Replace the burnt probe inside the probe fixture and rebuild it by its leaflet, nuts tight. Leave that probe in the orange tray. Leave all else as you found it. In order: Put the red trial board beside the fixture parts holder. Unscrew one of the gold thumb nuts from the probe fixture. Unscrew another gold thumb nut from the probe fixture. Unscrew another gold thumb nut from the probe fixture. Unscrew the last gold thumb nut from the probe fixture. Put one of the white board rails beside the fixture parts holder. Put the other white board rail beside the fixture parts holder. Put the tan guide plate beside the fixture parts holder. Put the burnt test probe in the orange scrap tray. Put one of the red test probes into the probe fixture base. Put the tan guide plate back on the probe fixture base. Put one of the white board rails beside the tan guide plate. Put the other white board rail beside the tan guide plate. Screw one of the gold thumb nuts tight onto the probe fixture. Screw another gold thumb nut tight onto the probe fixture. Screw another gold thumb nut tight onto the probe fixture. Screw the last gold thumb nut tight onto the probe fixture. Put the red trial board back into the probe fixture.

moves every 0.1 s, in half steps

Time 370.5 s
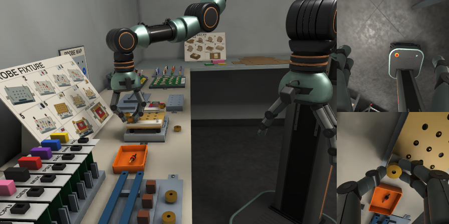C520 R465564424500600500594500534017t500482645i512517646m488517646e530491469 L561556355500600500440500580126t500575645i512426647m488426647e624512402

R502498502500560500500t500522489i500485494m500484493
R504496501498594500500t500523489i500485494m500484493
R504494503498610500500t500523489i500484494m500483493
R504494503500616500500
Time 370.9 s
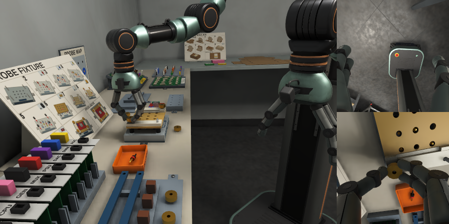C520 R465564424500600500597500476015t500484644i512515645m488516646e530491469 L561556355500600500440500580126t500575645i512426647m488426647e624512402

R504496501500614500500
R504494501500614500500m500482493
R504494501500614500500
R504496501500614500500
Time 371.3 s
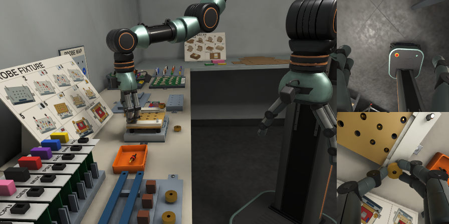C520 R465564425500600500538500408014t500484644i512515646m488516646e530491469 L561556355500600500440500580126t500575645i512426647m488426647e624512402

R504496499500616500500
R504496499500616500500
R504494499500614502500
R504496499500614502500
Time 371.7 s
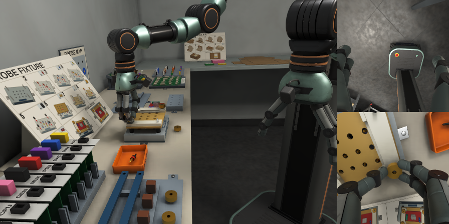C520 R466564425500600500466500406014t500484644i512515646m488516646e531492469 L561556355500600500440500580126t500575645i512426647m488426647e624512402

R502496500500616500500
R502494500500616500500
R502496502500616500500
R502496502500616500500
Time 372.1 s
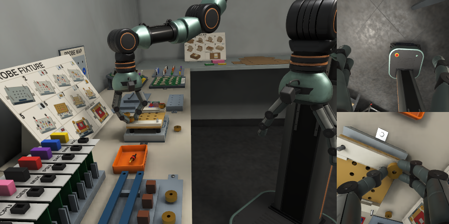C520 R466564424500600500404500474014t500484644i512515646m488516646e531492469 L561556355500600500440500580126t500575645i512426647m488426647e624512402

R502496502500616500500
R502496502500616500500t500521490i500485494m500484493
R500496502500616500500
R500496502500616500500
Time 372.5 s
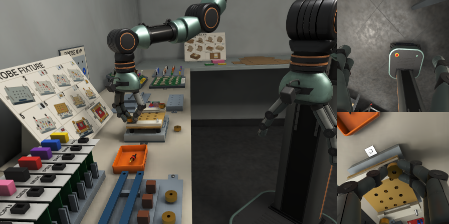C520 R466564424500600500417500555014t500484644i512515645m488516646e531491469 L561556355500600500440500580126t500575645i512426647m488426647e624512402

R500496502500616500500
R502496502500616500500
R502496504500614500500
R502496504500616500500
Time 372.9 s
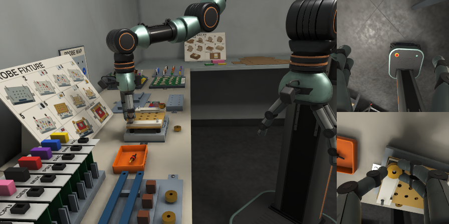C520 R465564423500600500486500599014t500484644i512515645m488516646e530491469 L561556355500600500440500580126t500575645i512426647m488426647e624512402

R502496504500616500500
R502496504500614500500
R502496504500616500500
R502496504500582500500
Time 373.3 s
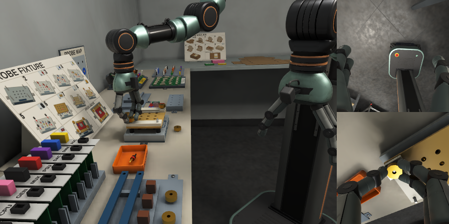C520 R465564424500600500556500583014t500484644i512515645m488516646e530490468 L561556355500600500440500580126t500575645i512426647m488426647e624512402

R504496503500538500500
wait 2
Rt500520491i500486495m500485494
R504494501500498500500t500509497i500494498m500493498
Rt500499500i500501500m500501500
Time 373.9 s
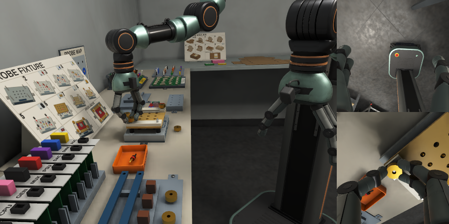C520 R465564424500600500569500572016t500483645i512515646m488516646e530490468 L561556355500600500440500580126t500575645i512426647m488426647e624512402

R504496501500496500500t500498500i500502500m500502500
R504496501500488500500t500498500i500503500m500503500
R504496501500474500500
R504498499498440500500
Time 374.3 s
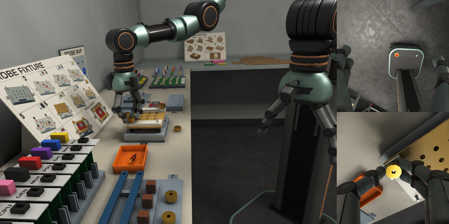C520 R465564424500600500558500582021t500480645i512518646m488519646e530490468 L561556355500600500440500580126t500575645i512426647m488426647e624512402

R504498501498406500500t500499499
R504498501500388502500i500501500m500501500
R504496501500384502500t500499500
R506498501500384500500
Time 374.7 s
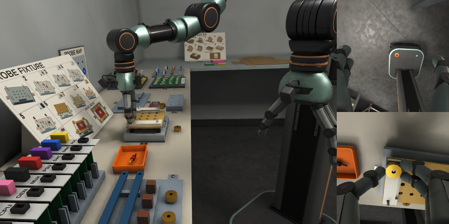C520 R465564424500600500481500598023t500479645i512519646m488520646e530491469 L561556355500600500440500580126t500575645i512426647m488426647e624512402

R504496501500384500500i500501500m500501500
R504498501500384500500t500499500i500502500m500501500
R504498503500386500500
R504498503500386500500t500498500m500501500
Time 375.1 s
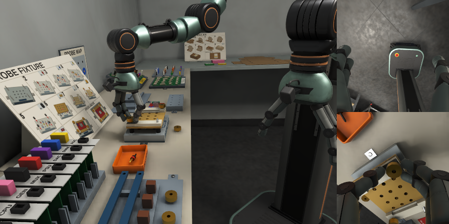C520 R466564424500600500414500550025t500479645i512521646m488520646e531491469 L561556355500600500440500580126t500575645i512426647m488426647e624512402

R502496504500384500500i500501501
R502496504500386500500t500499501
R502498504500386500500
R502498504500384500500
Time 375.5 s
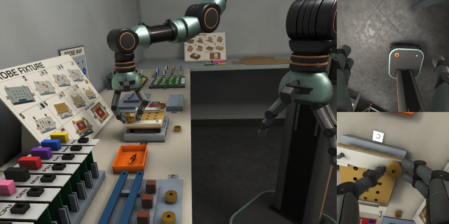C520 R466564424500600500405500469027t500477646i512522647m488521646e531492469 L561556355500600500440500580126t500575645i512426647m488426647e624512402

R502498502500382500500
R502496502500384500500
R502496502500386500500
R502498502500386500500
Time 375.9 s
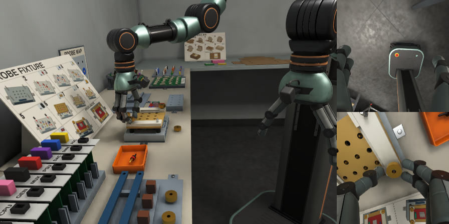C520 R466564424500600500452500412027t500477646i512522647m488521646e531491469 L561556355500600500440500580126t500575645i512426647m488426647e624512402

R500498502500386500500
R500496502500386500500
R500496502500386500500
R502498500500384500500
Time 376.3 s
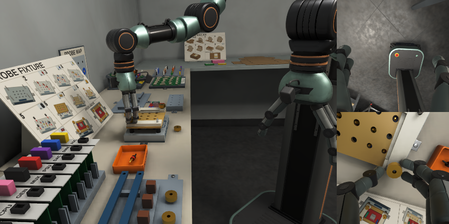C520 R465564425500600500533500406027t500477646i512522647m488521646e530491469 L561556355500600500440500580126t500575645i512426647m488426647e624512402

R502496500500384500500
R502496500498384500500
R502496500498386500500
R502498500500384502500
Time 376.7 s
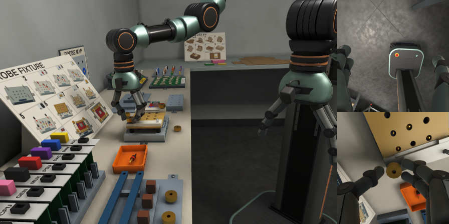C520 R465564424500600500596500472027t500477646i512522647m488521646e530491469 L561556355500600500440500580126t500575645i512426647m488426647e624512402

R502498500500384502500
R504498499500384500500
R504498499500416500500
R502496500500464500500
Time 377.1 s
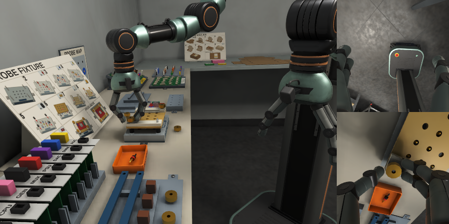C520 R465564424500600500592500539027t500477646i512522647m488521646e530491469 L561556355500600500440500580126t500575645i512426647m488426647e624512402

hold
hold
Rt500502500i500498500m500499501
R502498502500502500500t500506500i500494500m500496501
hold
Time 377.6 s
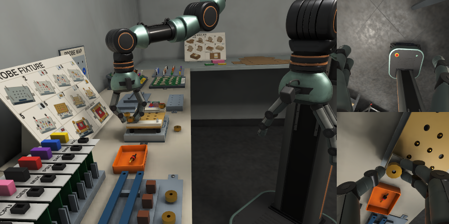C520 R465564424500600500592500539022t500480646i512519647m488520647e530490468 L561556355500600500440500580126t500575645i512426647m488426647e624512402

R502496502500504500500t500501500i500499500m500499500
R504496501500510500500t500508497i500494498m500493498
R504498501500524502500t500516493i500488495m500487495
R502498502500560502500t500520491i500485494m500484494
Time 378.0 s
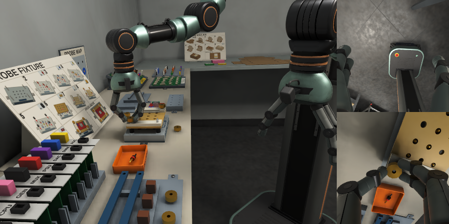C520 R465564424500600500596500527015t500483645i512515646m488516646e530490469 L561556355500600500440500580126t500575645i512426647m488426647e624512402

R502496504500596500500t500517492i500487495m500487495
R504496503500614500500t500517493
R504496503500616500500
R504496503500616500500t500516493
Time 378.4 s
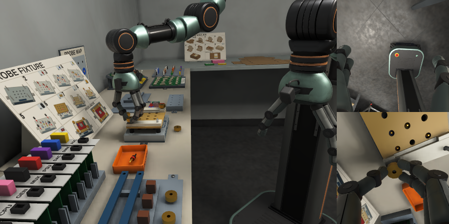C520 R465564424500600500585500448014t500484645i512515646m488516646e530491469 L561556355500600500440500580126t500575645i512426647m488426647e624512402

R504496503498614500500i500488496
R504496501500616500500
R504496501500616500500t500515494
R504496501500616500500m500488496
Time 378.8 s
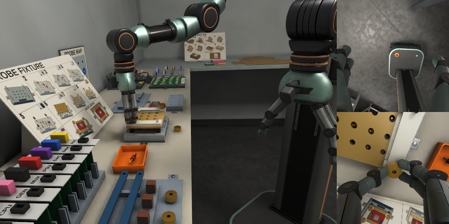C520 R465564425500600500518500402015t500484645i512515646m488516646e530491469 L561556355500600500440500580126t500575645i512426647m488426647e624512402

R504496501500614500500
R504496501500616500500t500514494i500489496m500489496
R504496499500614502500
R504496499500616500500t500513495i500490497m500490497
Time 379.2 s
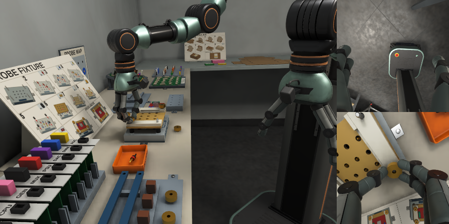C520 R466564424500600500438500422015t500484645i512515646m488516646e531492469 L561556355500600500440500580126t500575645i512426647m488426647e624512402

R504496499500614500500
R502496500500614500500t500512495m500491497
R502498500500616500500i500491497
R502498500500618500500t500510496i500492497m500493497
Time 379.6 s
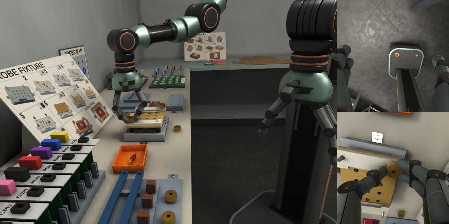C520 R466564424500600500400500495015t500484645i512515646m488516646e531491469 L561556355500600500440500580126t500575645i512426647m488426647e624512402

R502496502500616500500i500493497
R502498502500614500500
R502498502500616500500
R502496502500616500500t500512495i500492497m500492497
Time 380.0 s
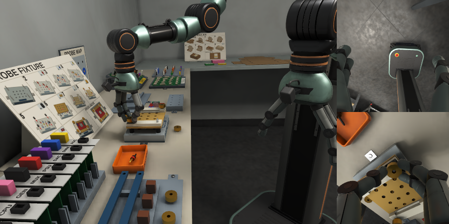C520 R466564424500600500430500572015t500483645i512515646m488516646e531491469 L561556355500600500440500580126t500575645i512426647m488426647e624512402

R502496502500616500500t500513495i500491497m500491497
R500496502500616500500t500514494i500490496
R500496502500614500500m500490497
R500496502500614500500
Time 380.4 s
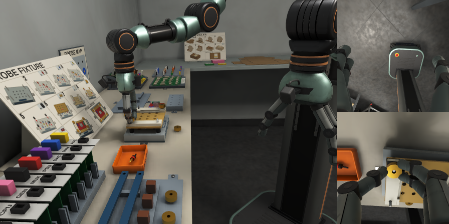C520 R465564424500600500508500600015t500484645i512515646m488516646e530491469 L561556355500600500440500580126t500575645i512426647m488426647e624512402

R502496502500616500500
R502496504500612500500
R502496504500582500500
R502496502500538500500t500513495i500491497m500491497
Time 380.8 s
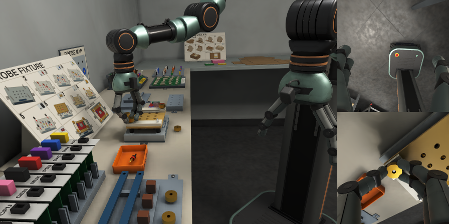C520 R465564424500600500568500573015t500483645i512515646m488516646e530491469 L561556355500600500440500580126t500575645i512426647m488426647e624512402

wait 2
Rt500508497i500494498m500494498
Rt500502500i500499500m500499500
Rt500499500i500501500m500501500
R502498502500494500500t500498500i500502500m500502500
